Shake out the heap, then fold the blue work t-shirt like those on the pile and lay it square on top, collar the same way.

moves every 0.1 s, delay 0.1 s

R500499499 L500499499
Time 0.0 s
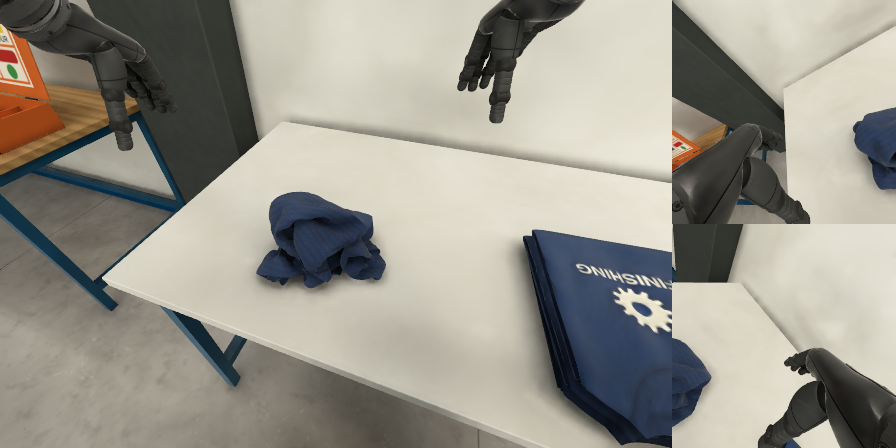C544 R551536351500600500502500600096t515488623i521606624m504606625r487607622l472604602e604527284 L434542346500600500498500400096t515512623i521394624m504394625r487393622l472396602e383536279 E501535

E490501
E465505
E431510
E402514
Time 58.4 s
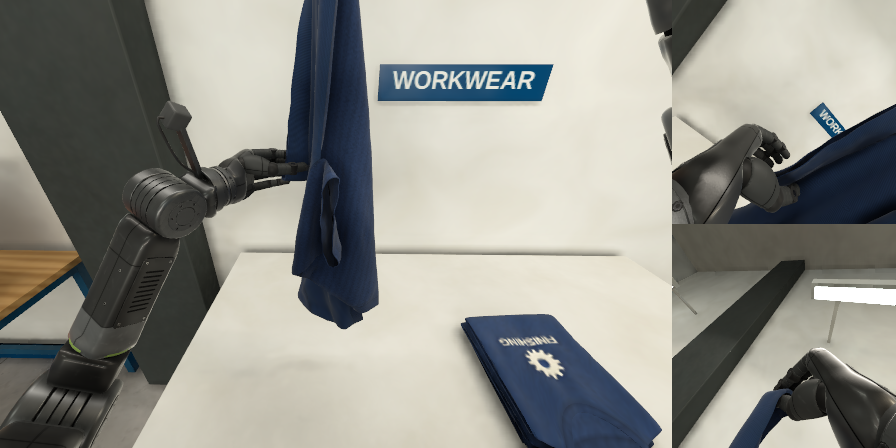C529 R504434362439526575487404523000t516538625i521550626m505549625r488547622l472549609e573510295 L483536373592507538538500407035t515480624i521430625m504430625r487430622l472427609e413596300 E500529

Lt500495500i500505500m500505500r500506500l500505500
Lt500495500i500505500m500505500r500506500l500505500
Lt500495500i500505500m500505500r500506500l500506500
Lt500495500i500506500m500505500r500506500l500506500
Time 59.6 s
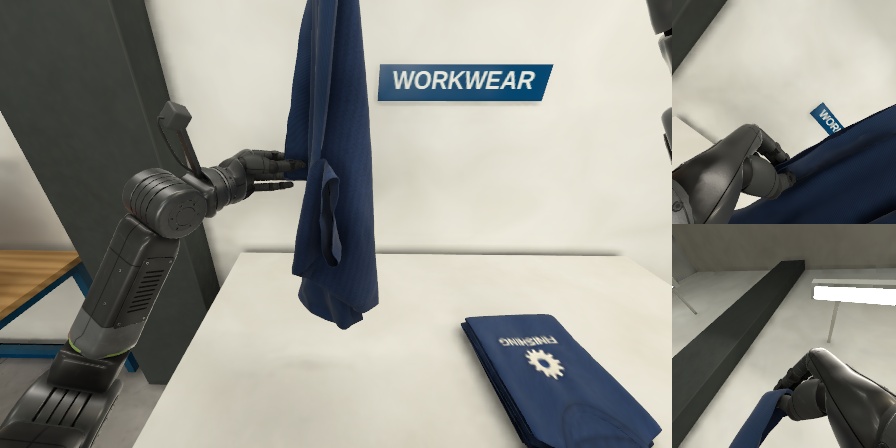C529 R504434362439526575488404523000t516538625i521550626m505549625r488547622l472549609e573510295 L483536373592507538538500407000t515464625i521449626m504448626r487452621l472449610e413596300 E500529

Lt501487496i499507498m500504498
Lt502475490i498514495m500507496
Lt503466483i498520491m501509494
Lt504466484m501509495
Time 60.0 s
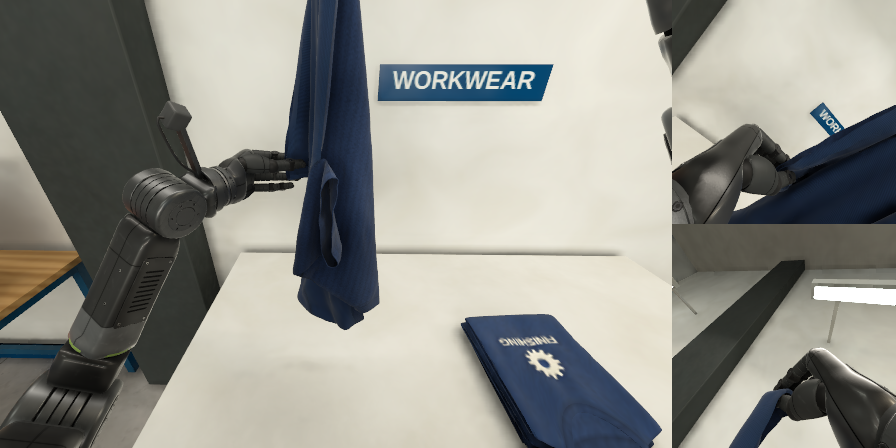C529 R504434362439526575488404523000t516538625i521550626m505549625r488547622l472549609e573510295 L483536373592507538538500407000t515463626i521449626m504451626r487453621l472451610e413596300 E500529

hold
hold
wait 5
R502500498 L498496498501500502500
R504501498499500500500 L495494498502501504500
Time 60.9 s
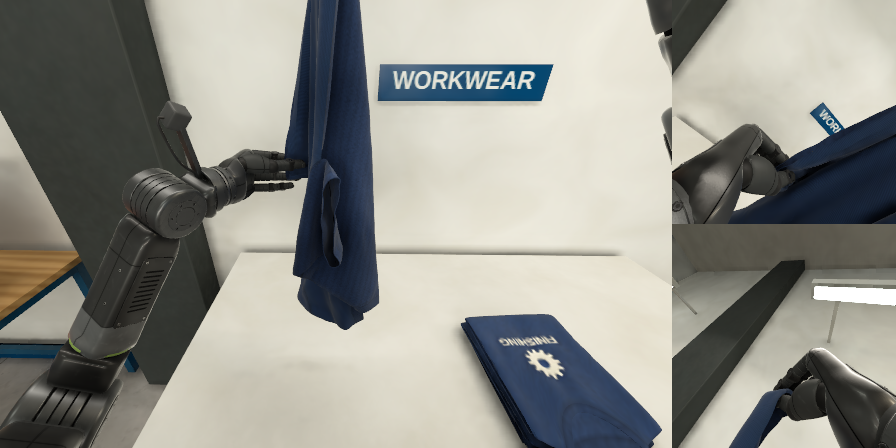C529 R504434362439526575487404523000t516538625i521550626m505549625r488547622l472549609e573510295 L483536373592507538538500407000t515462625i520449626m504451626r487453621l472451610e413596300 E500529

R507502499498501500500 L491489498503501507500
R509503499498502500500 L488485499505501509500
R511505500498503499500 L484480498507501513500
R513507501497503499500 L480478498508501515500
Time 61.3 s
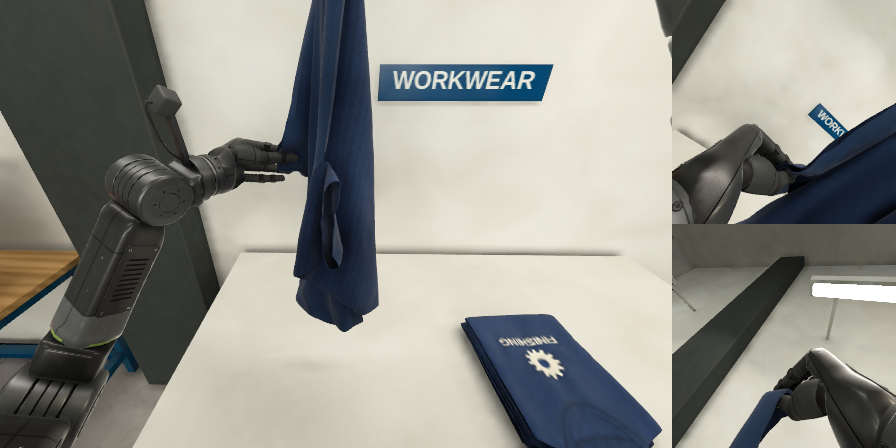C529 R506435362440527575488404525000t516538625i521550626m505549625r488547622l472549609e575511295 L480532373592513537537507407000t515462625i520449626m504451626r487453621l472451610e410592300 E500529

R515508501497503499500 L478475498508501517500
R515508501497503499500 L478474498509502518500
R515508501497503499500 L478474498509502518500
R516508501496503499500 L478475498509502518500
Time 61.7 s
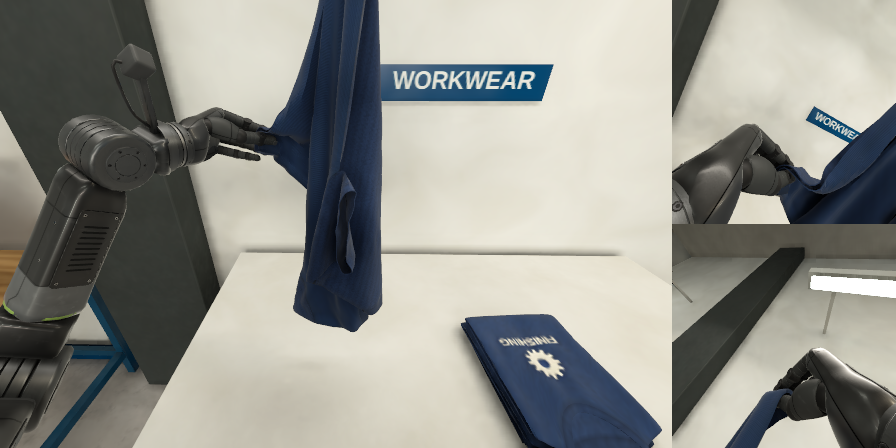C529 R512439363444532576487405530000t516538625i521550626m505549625r488547622l472549609e579512295 L470523373587531538530527409000t515462625i520449626m504451626r487453621l472451610e403581300 E500529

R515508501496503499500 L478475498509501518500
R515508501496503499500 L479474497509501518500
R515509501497504499500 L479473497509501518500
R516509501497504499500 L480473497509501517500
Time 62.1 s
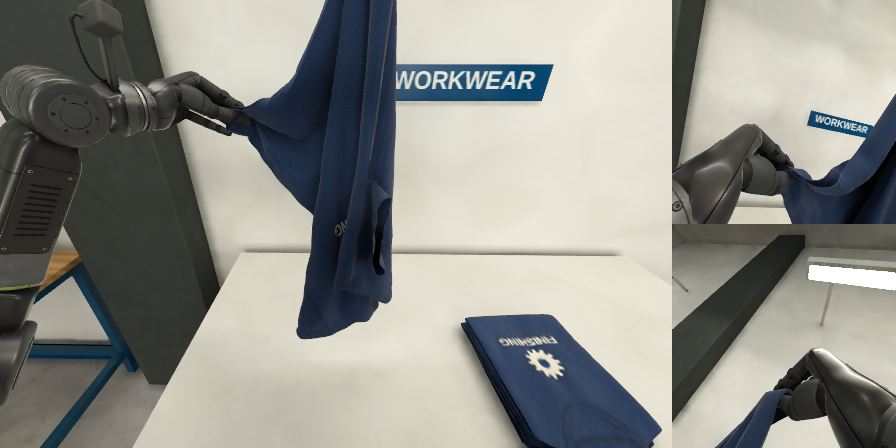C529 R518443364447536577488407535000t516538625i521550626m505549625r488547622l472549609e583513294 L461515373579546541520544412000t515462625i520449626m504451626r487453621l472451610e398570300 E500529

R518511502496504500500 L480470497510500517500
R519513502495504500500 L482466496511499516500
R521516502495505500500 L484460495512497515500
R521518501495505499500 L486456494512496514500
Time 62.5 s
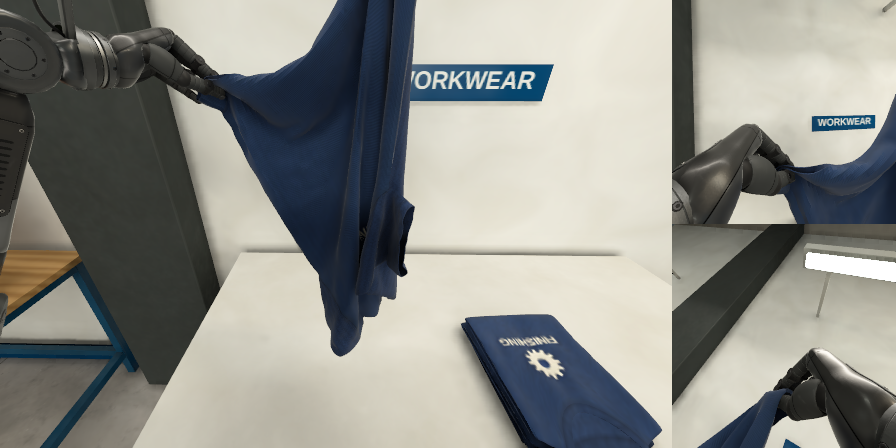C529 R525448366452541578489409541000t516538625i521550626m505549625r488547622l472549609e588515293 L453503373567556548509559420000t515462625i520449626m504451626r487453621l472451610e396560299 E500529

R523521502495505499500 L488452494513495514500e501466497
R524523503495505499500e517514500 L489450494514494513500e504466498
R524523503495505500500 L489450494515494512500
R522522503495505500500 L489452494514494511500
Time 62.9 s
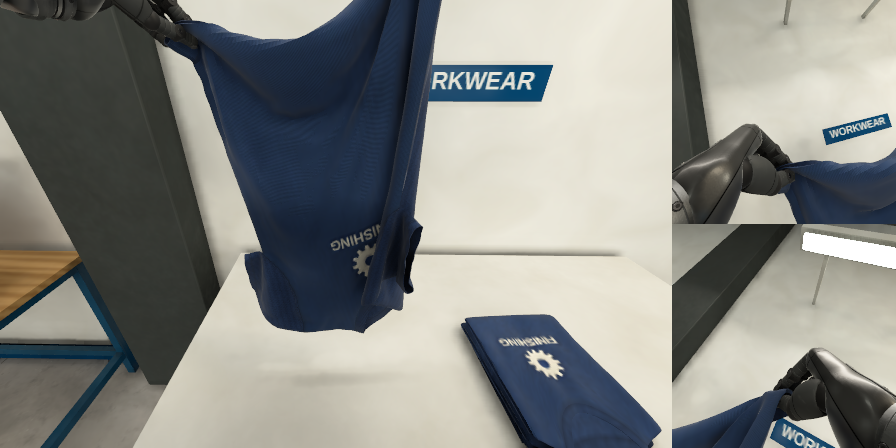C529 R534458367458546578492412547000t516538625i521550626m505549625r488547622l472549609e595520292 L447485372553557563502573432000t515462625i520449626m504451626r487453621l472451610e396547299 E500529

R520519503495505500500 L489457494512494510500
R515515501496504500500 L492464494510496509500
R511511500497503500500 L494474496508497506500
R508507500498502500500 L496483497506498504500
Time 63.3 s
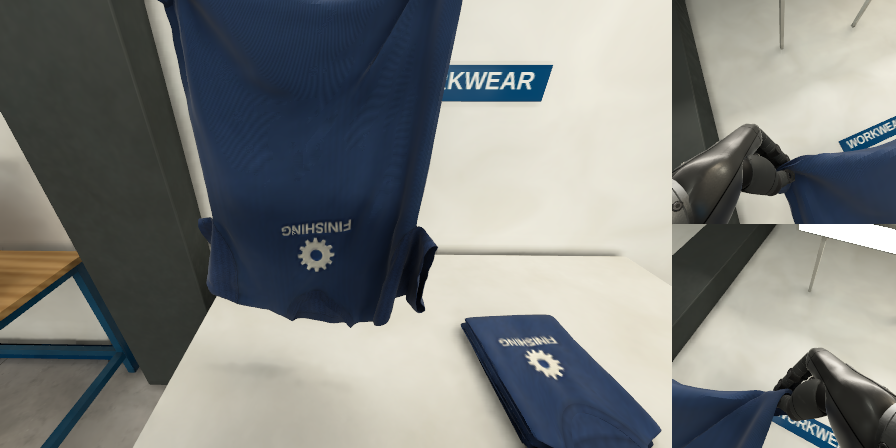C529 R541465369462550578495415553000t516538625i521550626m505549625r488547622l472549609e600524291 L443470371541553574495582443000t515462625i520449626m504451626r487453621l472451610e399537298 E500529

L498491498
R501500499499500499500
hold
L500499498
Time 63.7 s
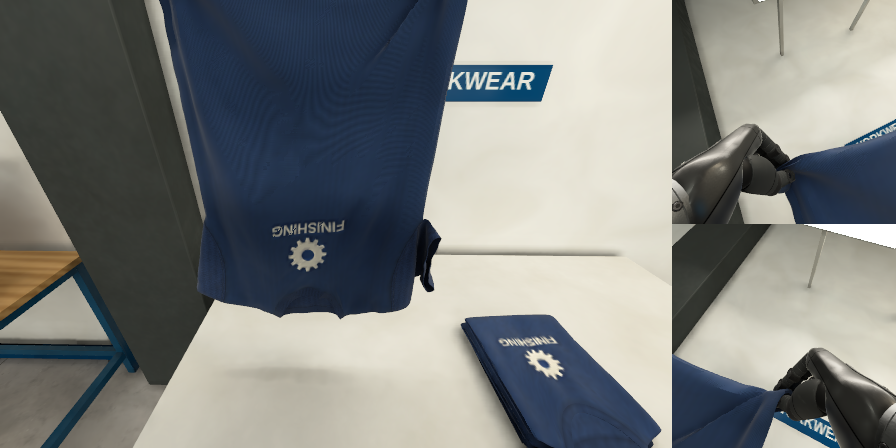C529 R542467369463552577495416554000t516538625i521550626m505549625r488547622l472549609e601525291 L442467371539551576494584446000t515462625i520449626m504451626r487453621l472451610e400534298 E500529

hold
hold
hold
L500499498
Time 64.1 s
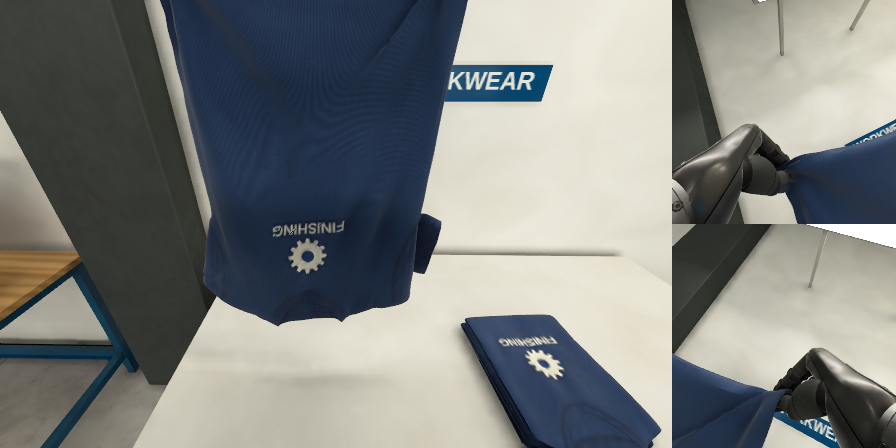C529 R542467369463552577495416554000t516538625i521550626m505549625r488547622l472549609e601525291 L442467371539551576494584446000t515462625i520449626m504451626r487453621l472451610e400534298 E500529

hold
hold
hold
hold
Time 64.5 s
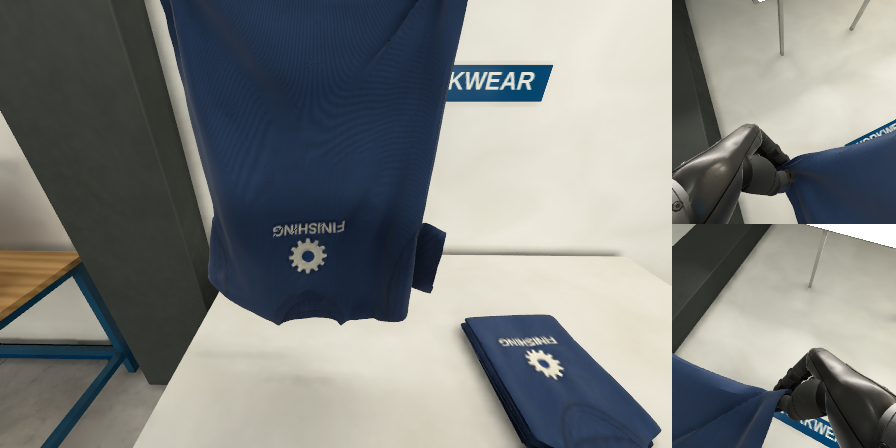C529 R542467369463552577495416554000t516538625i521550626m505549625r488547622l472549609e601525291 L442467370539551576494584446000t515462625i520449626m504451626r487453621l472451610e400535298 E500529

L500498498
hold
hold
hold
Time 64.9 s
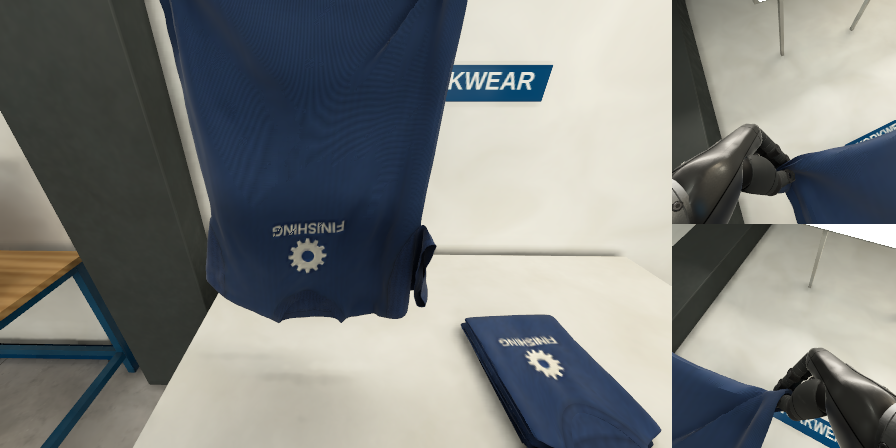C529 R542467369463552577495416554000t516538625i521550626m505549625r488547622l472549609e601525291 L442467370539551576494584446000t515462625i520449626m504451626r487453621l472451610e400534298 E500529

hold
hold
hold
hold
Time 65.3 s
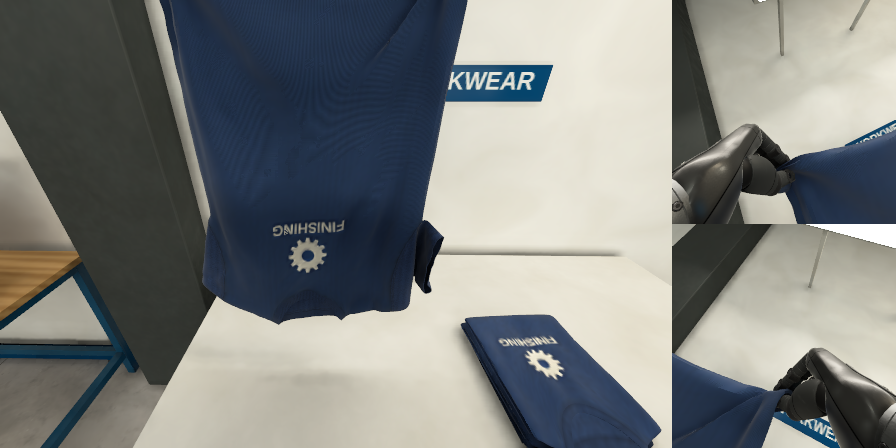C529 R542467369463552577495416554000t516538625i521550626m505549625r488547622l472549609e601525291 L442467370539551576494584446000t515462625i520449626m504451626r487453621l472451610e400534298 E500529

hold
hold
hold
hold
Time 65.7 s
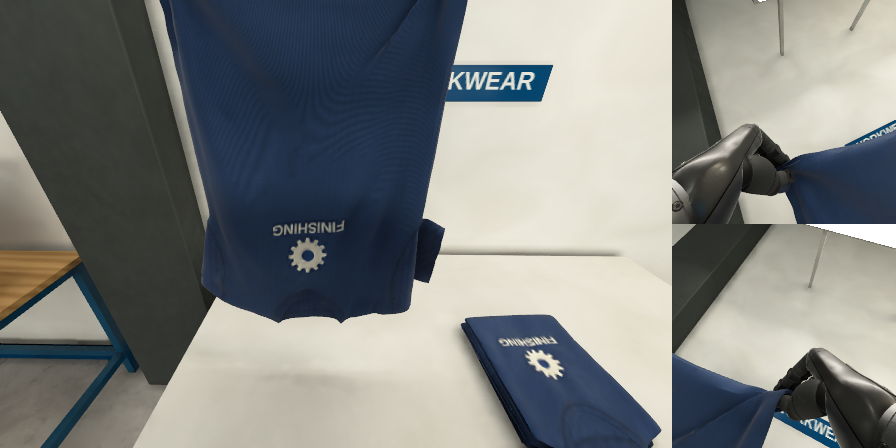C529 R542467369463552577495416554000t516538625i521550626m505549625r488547622l472549609e601525291 L442467370539551576494584446000t515462625i520449626m504451626r487453621l472451610e400534298 E500529

hold
hold
hold
hold
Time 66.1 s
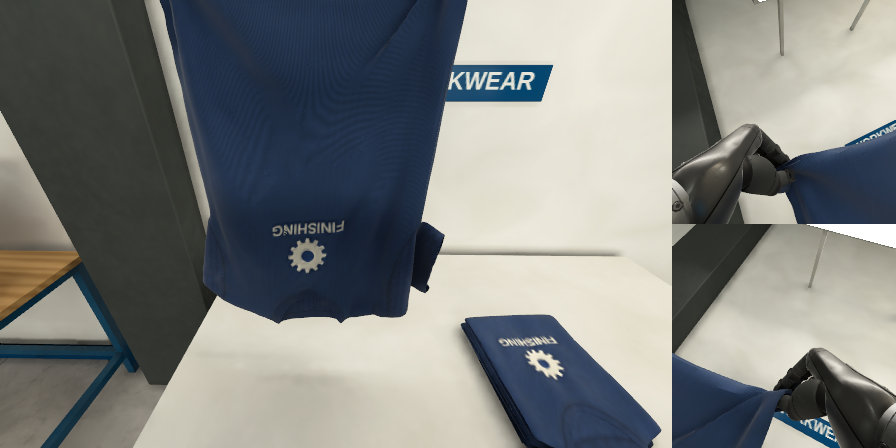C529 R542467369463552577495416554000t516538625i521550626m505549625r488547622l472549609e601525291 L442467370539551576494584446000t515462625i520449626m504451626r487453621l472451610e400534298 E500529

hold
hold
hold
hold
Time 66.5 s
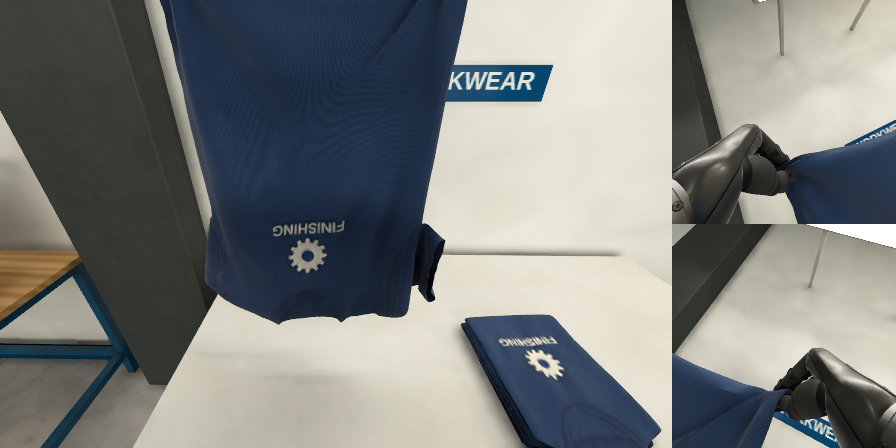C529 R542467369463552577495416554000t516538625i521550626m505549625r488547622l472549609e601525291 L442467370539551576494584446000t515462625i520449626m504451626r487453621l472451610e400534298 E500529

hold
hold
hold
hold
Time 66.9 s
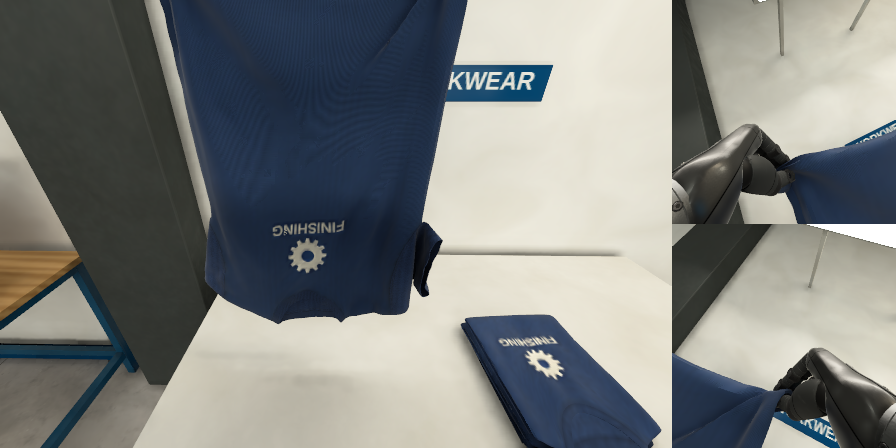C529 R542467369463552577495416554000t516538625i521550626m505549625r488547622l472549609e601525291 L442467370539551576494584446000t515462625i520449626m504451626r487453621l472451610e400534298 E500529

hold
hold
hold
hold
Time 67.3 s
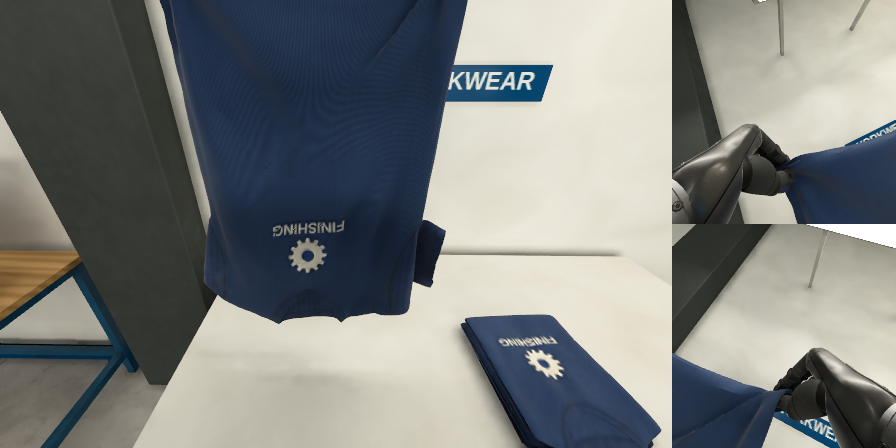C529 R542467369463552577495416554000t516538625i521550626m505549625r488547622l472549609e601525291 L442467370539551576494584446000t515462625i520449626m504451626r487453621l472451610e400534298 E500529

hold
hold
hold
hold
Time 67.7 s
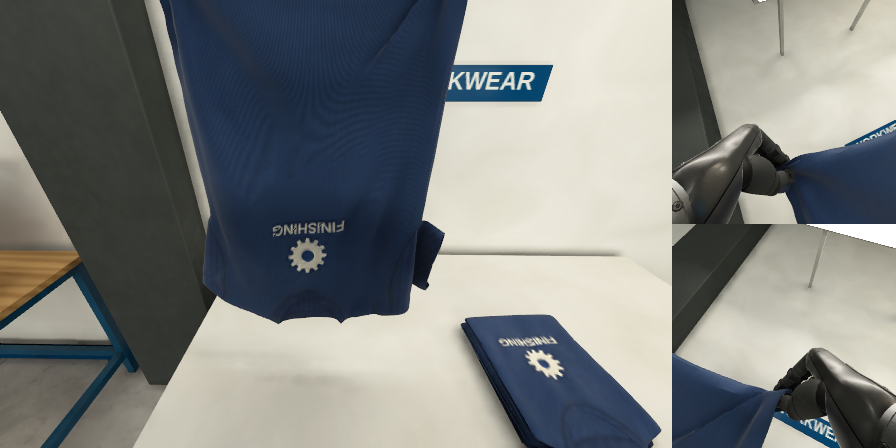C529 R542467369463552577495416554000t516538625i521550626m505549625r488547622l472549609e601525291 L442467370539551576494584446000t515462625i520449626m504451626r487453621l472451610e400534298 E500529

hold
hold
hold
hold
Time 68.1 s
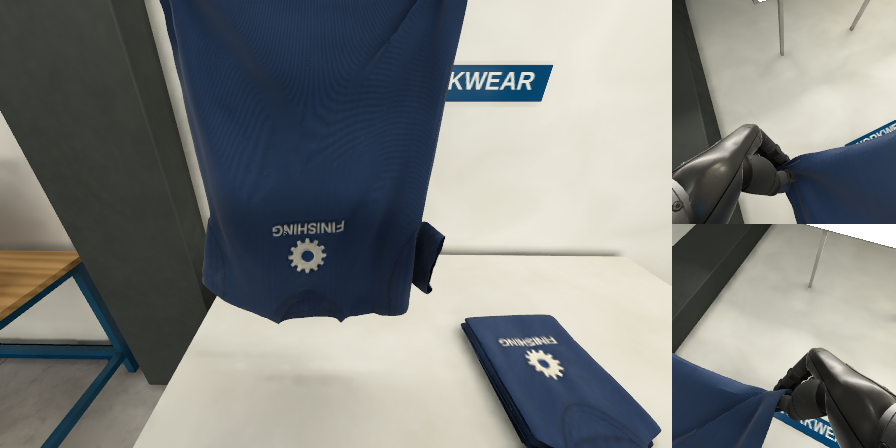C529 R542467369463552577495416554000t516538625i521550626m505549625r488547622l472549609e601525291 L442467370539551576494584446000t515462625i520449626m504451626r487453621l472451610e400534298 E500529

hold
hold
hold
hold
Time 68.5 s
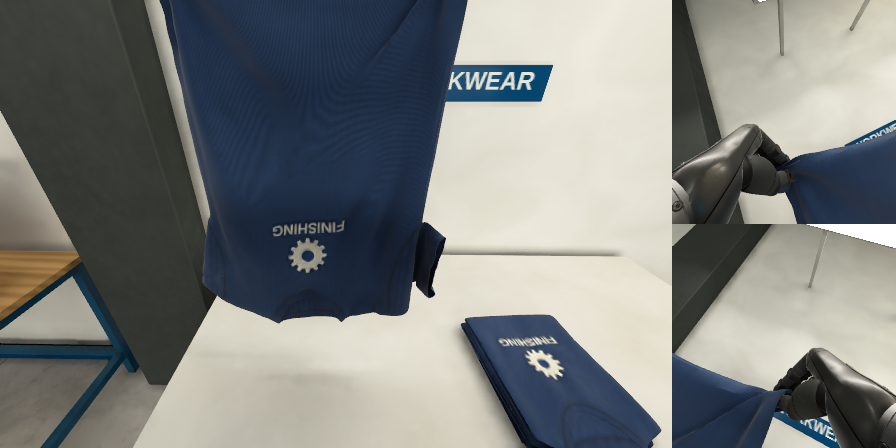C529 R542467369463552577495416554000t516538625i521550626m505549625r488547622l472549609e601525291 L442467370539551576494584446000t515462625i520449626m504451626r487453621l472451610e400534298 E500529

hold
hold
hold
hold
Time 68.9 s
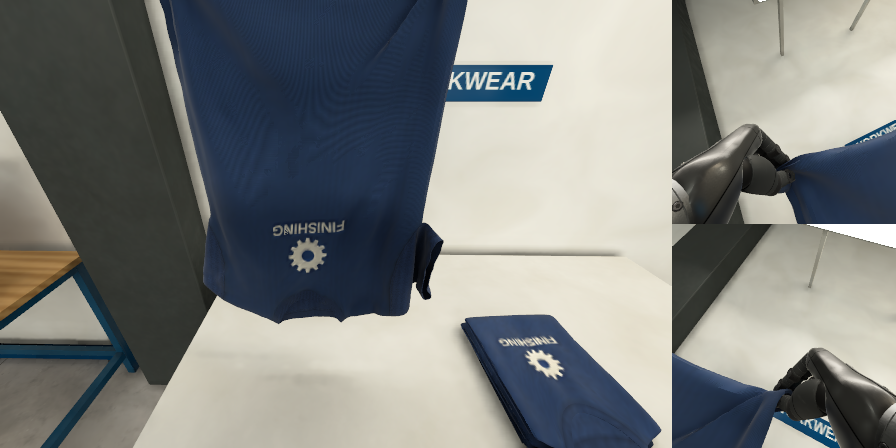C529 R542467369463552577495416554000t516538625i521550626m505549625r488547622l472549609e601525291 L442467370539551576494584446000t515462625i520449626m504451626r487453621l472451610e400534298 E500529

hold
hold
hold
hold
R503495501502500501500 L499495501501500500500
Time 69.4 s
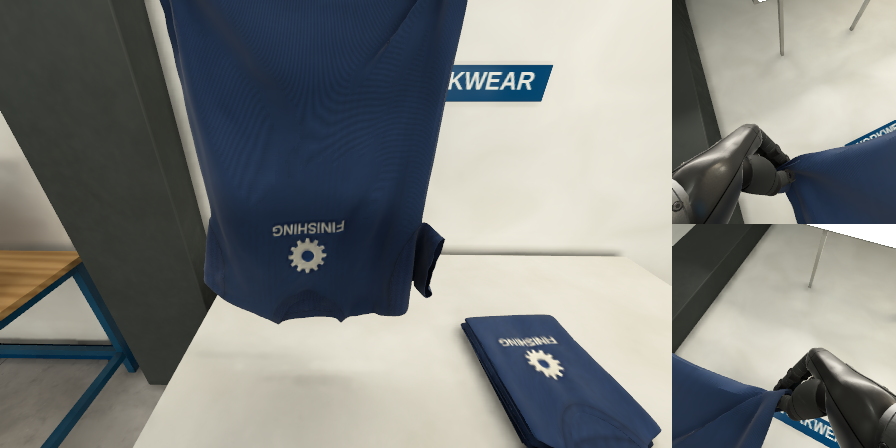C529 R542467369463552577495416554000t516538625i521550626m505549625r488547622l472549609e601525291 L442467370539551576494584446000t515462625i520449626m504451626r487453621l472451610e400534298 E500529

R505491503504501501500 L497491503503500500500
R507487506505501501500 L496486506505500500500
R508485508506500501500 L496484508506500500500
R508485508506500501500 L496485507506500499500
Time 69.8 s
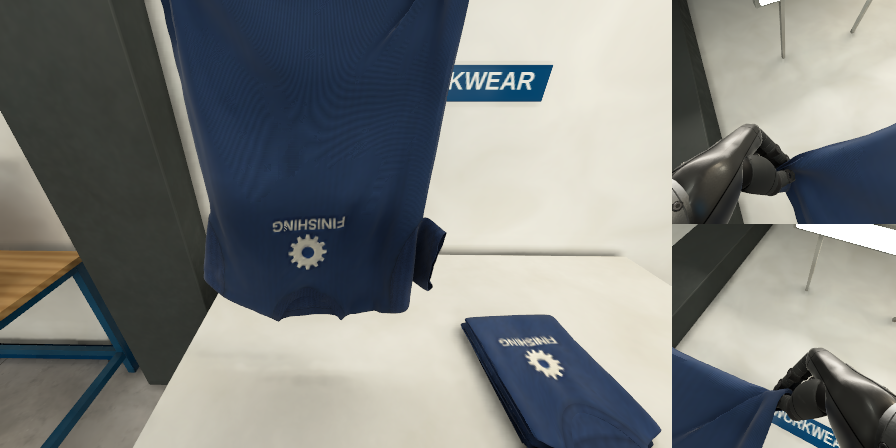C529 R544464371464549579496414551000t516538625i521550626m505549625r488547622l472549609e601524291 L441464372539549578494586449000t515462625i520449626m504451626r487453621l472451610e401533298 E500529

R507488506505500500500 L496488506505499499500
R504492502503501500500 L497492502
hold
L500497497501500500500
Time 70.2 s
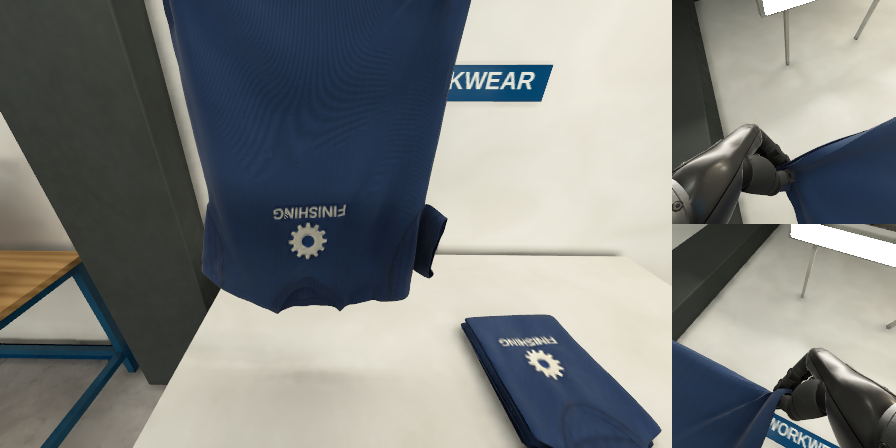C529 R546460374463544582496411545000t516538625i521550626m505549625r488547622l472549609e599524291 L439460375539544581495589454000t515462625i520449626m504451626r487453621l472451610e403532299 E500529

hold
hold
R501545508 L500545508
R501590517 L499590516e467576498
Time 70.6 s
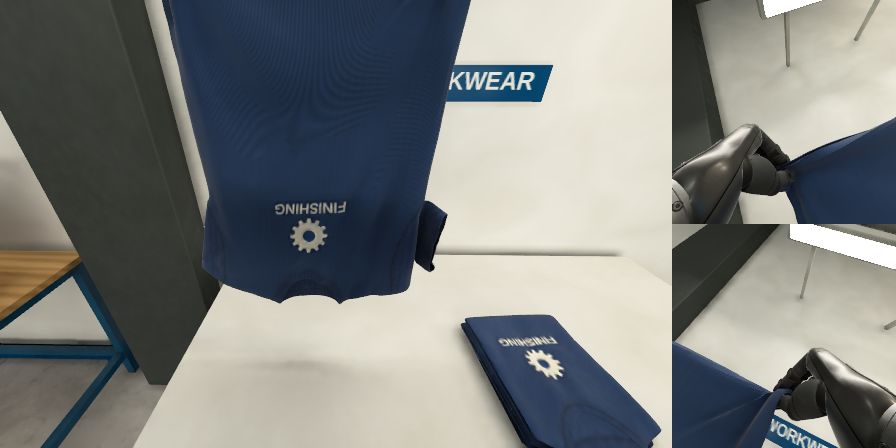C529 R546460374464543583497411545000t516538625i521550626m505549625r488547622l472549609e599524292 L439459375539543581495589455000t515462625i520449626m504451626r487453621l472451610e403532299 E500529

R500592518 L499593518e469573495
R498545509 L501545509e485534494
R500476493 L500476493
R501421480 L500420480
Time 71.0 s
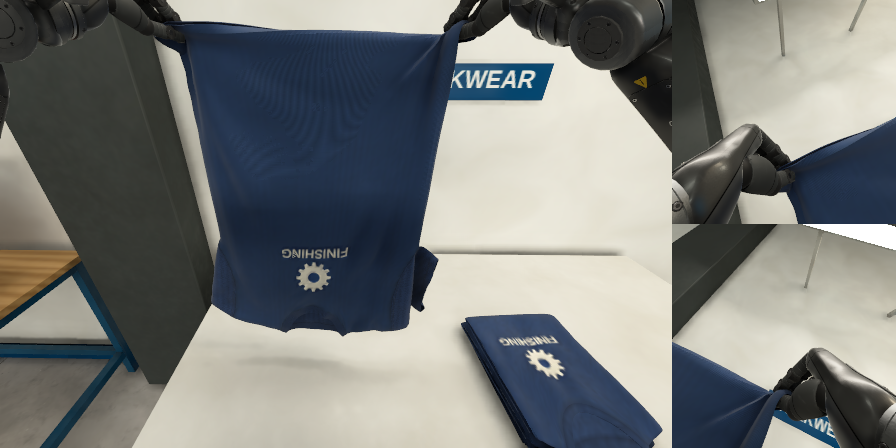C529 R546486379464543583497411545000t516538625i521550626m505549625r488547622l472549609e609541291 L439486380539543581495589455000t515462625i520449626m504451626r487453621l472452610e394553297 E500529

R501405475 L501405475
R500440482 L502440482
R501501499500500500500 L500501499
R500563516 L499563517
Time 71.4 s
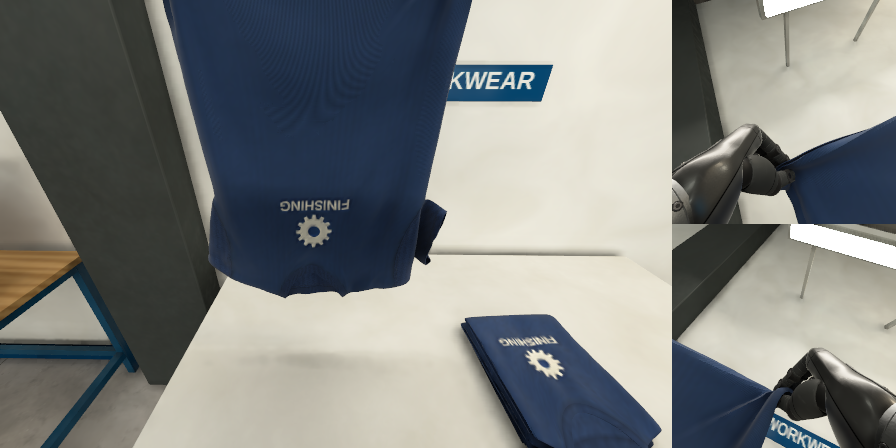C528 R546459373463543582496411545000t516538625i521550626m505549625r488547622l472549609e600524292 L439459375539543581495589455000t515462625i520449626m504451626r487453621l472452610e403532299 E500529

R500596524 L499595523e466575496
R499573517 L500572516e475556493
R499519502 L501519501
R501451484 L500451485
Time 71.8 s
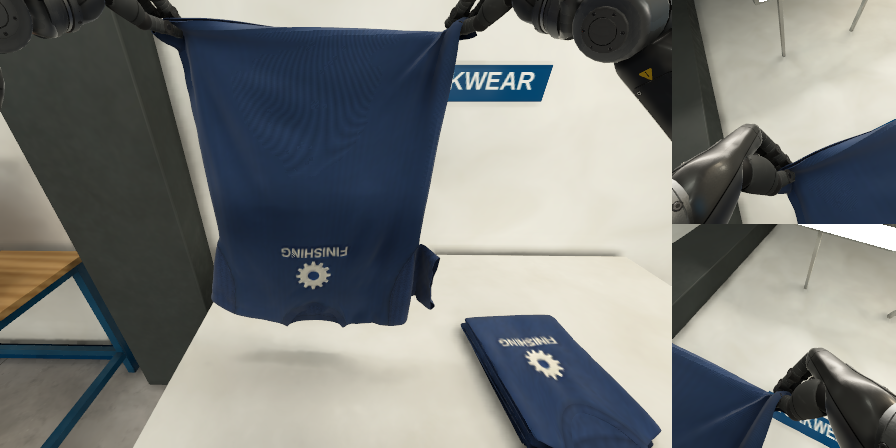C529 R546487379464543582497411545000t516538625i521550626m505549625r488547622l472549609e609541290 L439486381538544581495589455000t515462625i520449626m504451626r487453621l472452610e394553297 E500529

R502405474 L500405475
R501414477 L501414477
R500458489 L502458488
R500493501 L500492501
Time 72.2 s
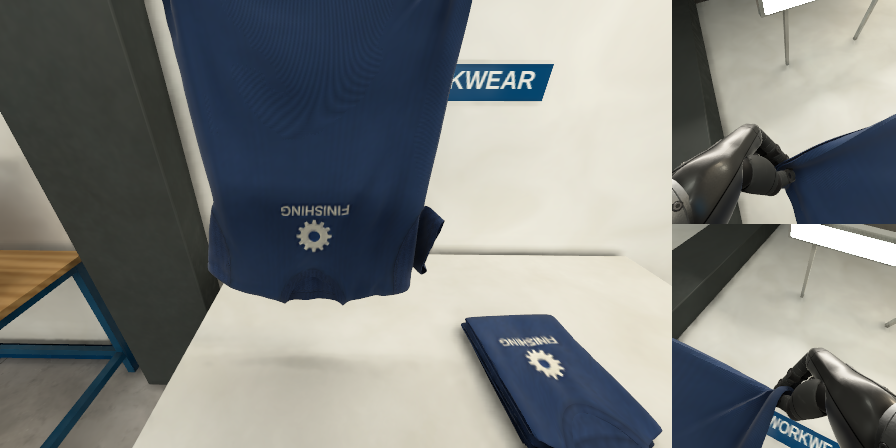C528 R546461373463543583496411544000t516538625i521550626m505549625r488547622l472549609e601525291 L439461375539543581495589455000t515462625i520449626m504451626r487453621l472452610e402533299 E500529

hold
hold
hold
R501497495
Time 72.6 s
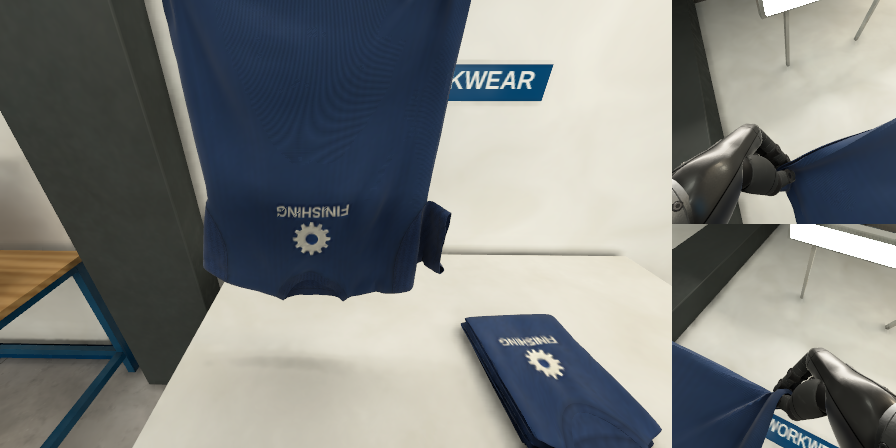C529 R546460374463543582496411545000t516538625i521550626m505549625r488547622l472549609e599523291 L439459376539544581495589455000t515462625i520449626m504451626r487453621l472452610e403531298 E500529

hold
hold
hold
hold
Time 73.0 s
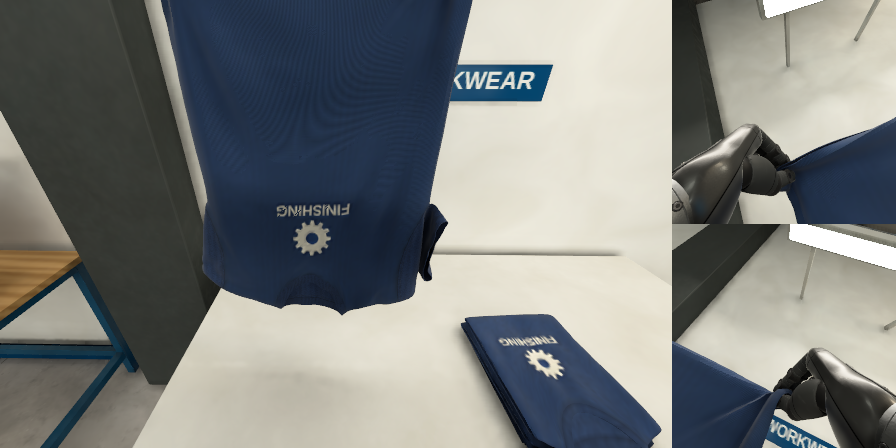C528 R546459374463543583497411545000t516538625i521550626m505549625r488547622l472549609e600523291 L439459375539543581495589455000t515462625i520449626m504451626r487453621l472452610e403531299 E500529

hold
hold
hold
L499499498
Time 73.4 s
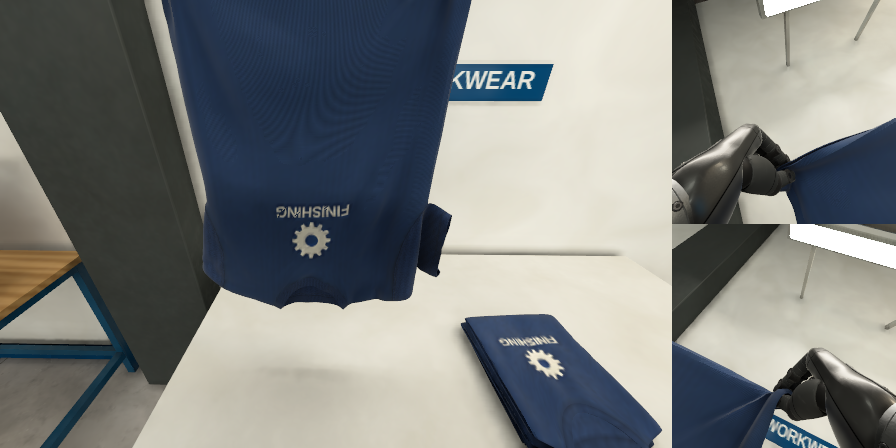C529 R546459374463543582497411545000t516538625i521550626m505549625r488547622l472549609e599523291 L439459375539543581495589455000t515462625i520449626m504451626r487453621l472452610e403531298 E500529

hold
hold
hold
hold
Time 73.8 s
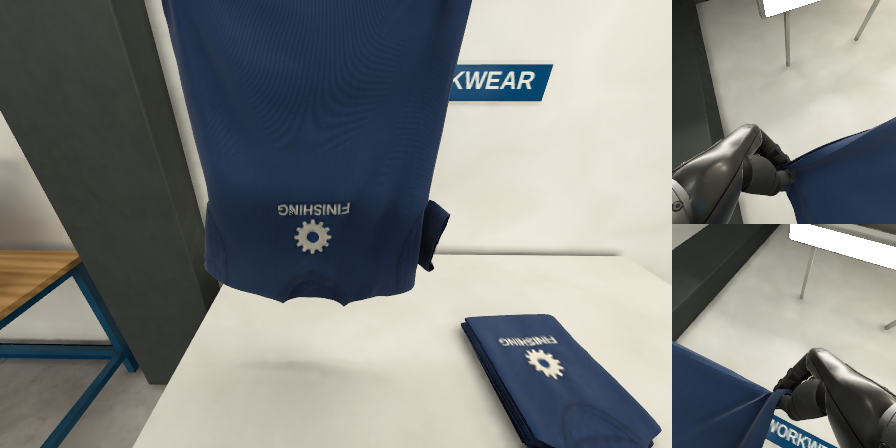C529 R546459374463543583497411545000t516538625i521550626m505549625r488547622l472549609e600523291 L439459376539543581495589455000t515462625i520449626m504451626r487453621l472452610e403532299 E500529

hold
hold
E500513
E500541
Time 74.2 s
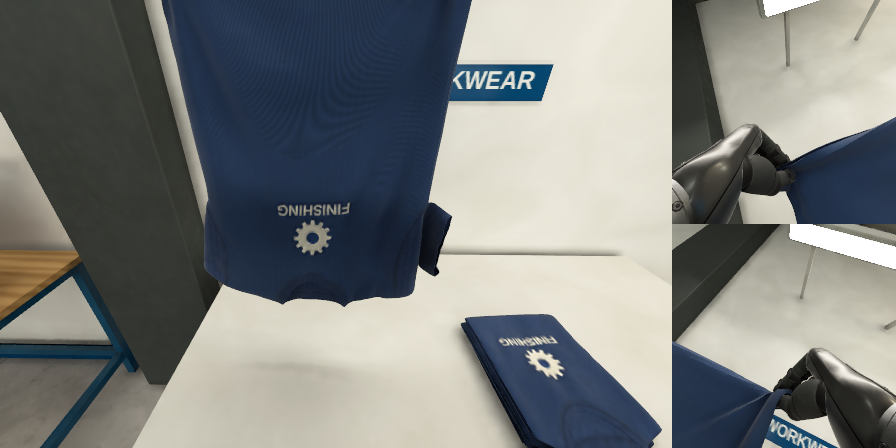C529 R546459374463543582497411545000t516538625i521550626m505549625r488547622l472549609e600523291 L439459376539543581495589455000t515462625i520449626m504451626r487453621l472452610e403532298 E500529

L500498498 E500575
E500604
E500619
E500615
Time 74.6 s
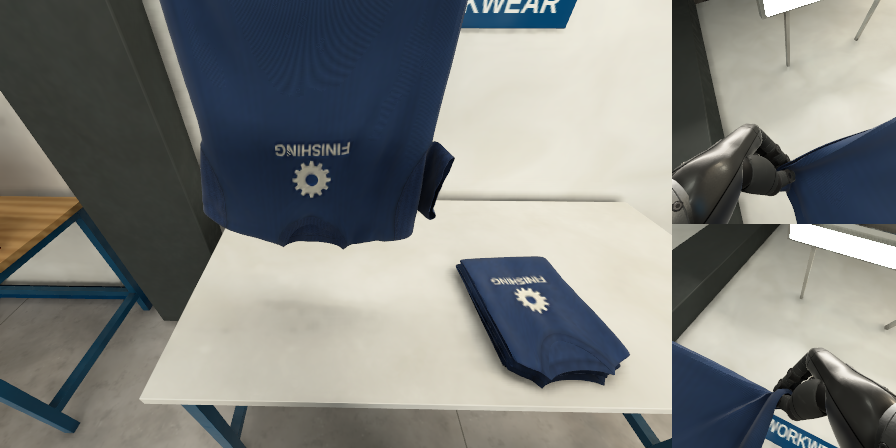C542 R546454376463543582497411545000t516538625i521550626m505549625r488547622l472549609e600518293 L439454377539543581495589455000t515462625i520449626m504451626r487453621l472452610e403526300 E500542

E500592
E500557
hold
hold
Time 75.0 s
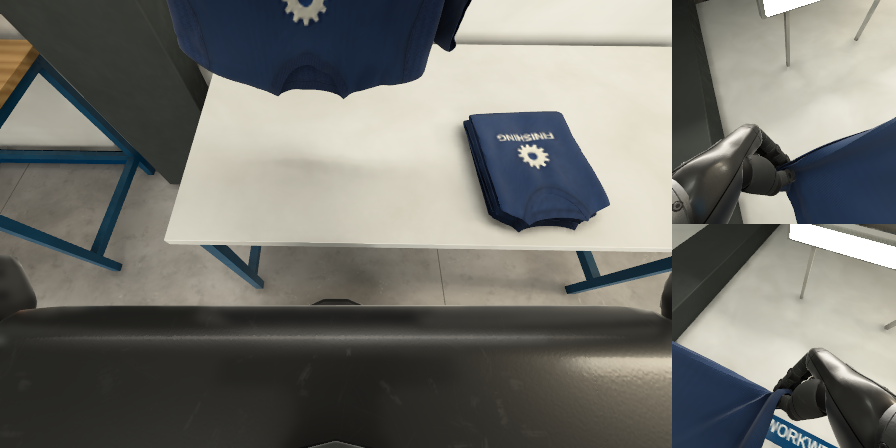C567 R546447382463543582496411545000t516538625i521550626m505549625r488547622l472549609e600511299 L439447383539543581495589455000t515462625i520449626m504451626r487453621l472452610e403519306 E500567

hold
hold
hold
hold
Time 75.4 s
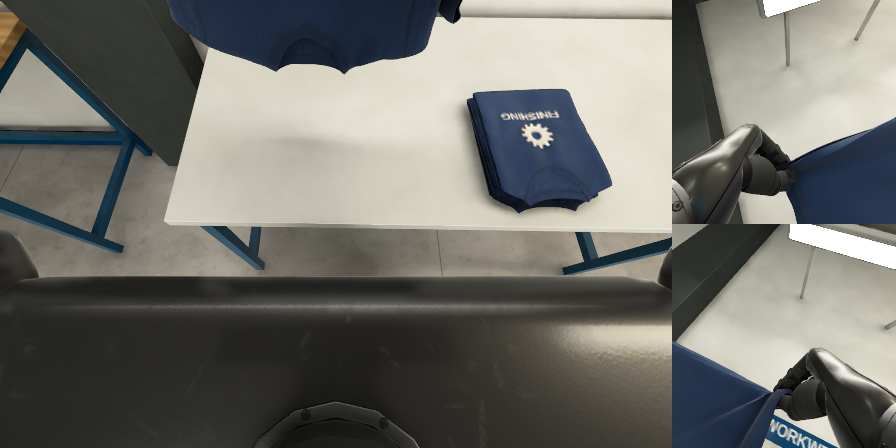C569 R546447383463543582496411545000t516538625i521550626m505549625r488547622l472549609e600511300 L439446384539543581495589455000t515462625i520449626m504451626r487453621l472452610e403519307 E500569

hold
hold
hold
hold
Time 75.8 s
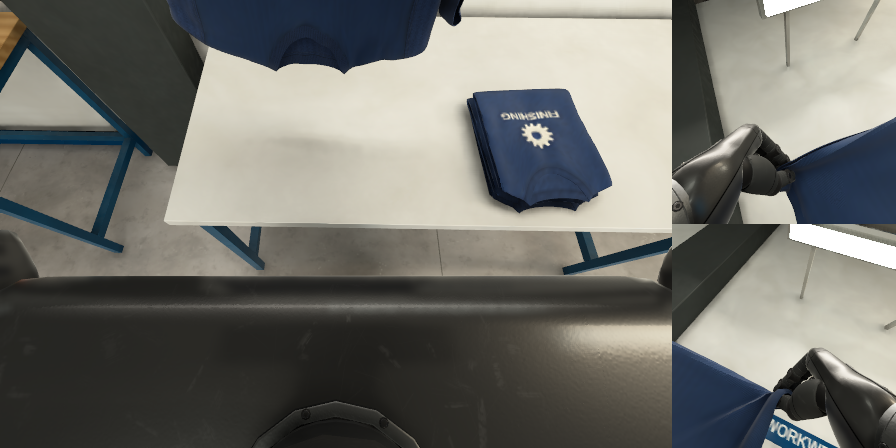C569 R546447383463543582496411545000t516538625i521550626m505549625r488547622l472549609e600511300 L439446384539543581495589455000t515462625i520449626m504451626r487453621l472452610e403519307 E500569

hold
hold
hold
hold
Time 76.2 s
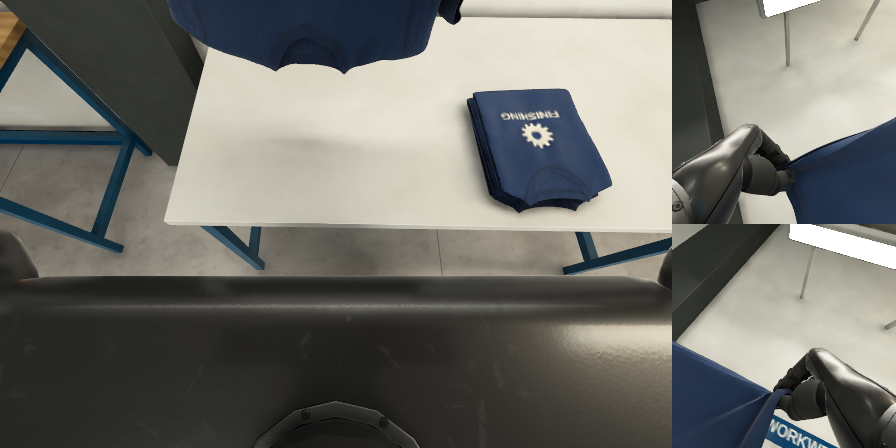C569 R546447383463543582496411545000t516538625i521550626m505549625r488547622l472549609e600511300 L439446384539543581495589455000t515462625i520449626m504451626r487453621l472452610e403519307 E500569

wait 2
E500494
E500473
E500443
E500417
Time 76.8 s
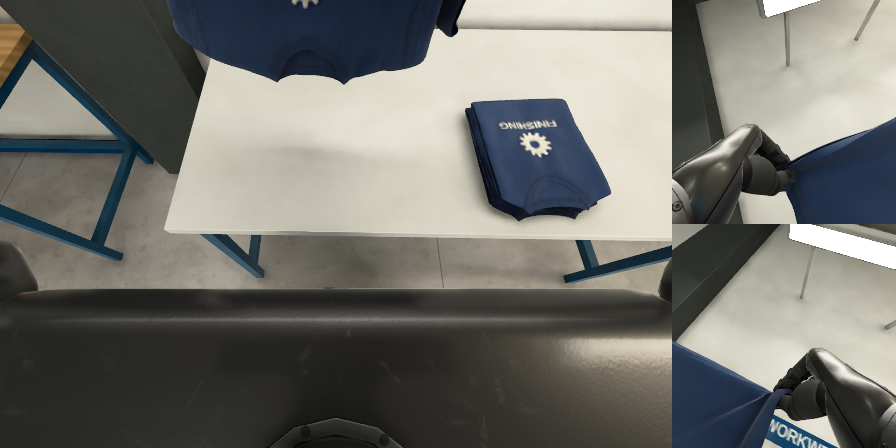C566 R546447382463543582496411545000t516538625i521550626m505549625r488547622l472549609e600511299 L439447383539543581495589455000t515462625i520449626m504451626r487453621l472452610e403519306 E500566

E500408
E500423
hold
hold
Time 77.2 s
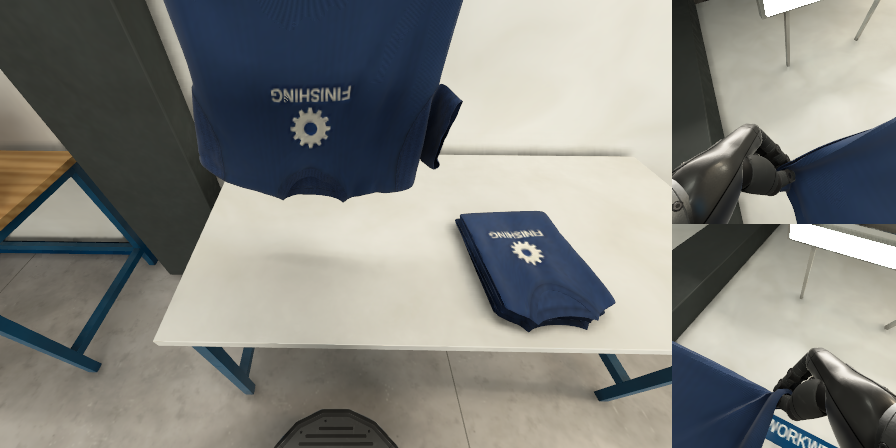C547 R546452377463543582497411545000t516538625i521550626m505549625r488547622l472549609e600517294 L439452378539543581495589455000t515462625i520449626m504451626r487453621l472452610e403525301 E500548

hold
hold
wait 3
B502500500
B510501500
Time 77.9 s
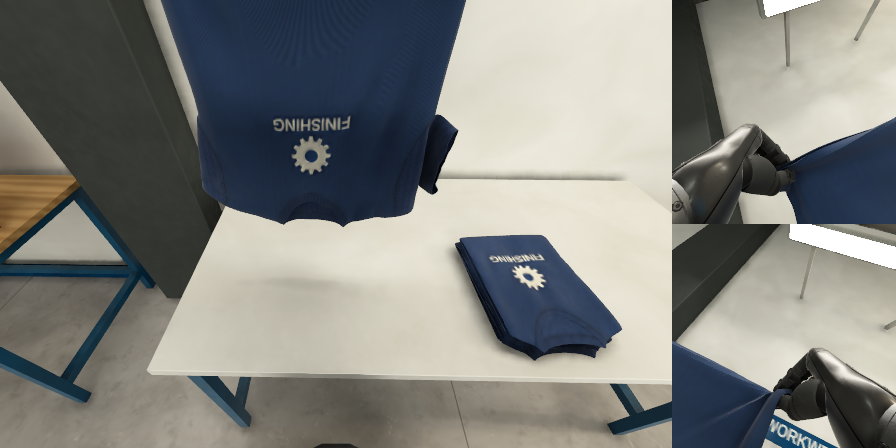C543 R546454376463543582497411545000t516538625i521550626m505549625r488547622l472549609e600518293 L439454378539543581495589455000t515462625i520449626m504451626r487453621l472452610e403526301 E500543

B523502500
B536502499
B544503499
B548503499
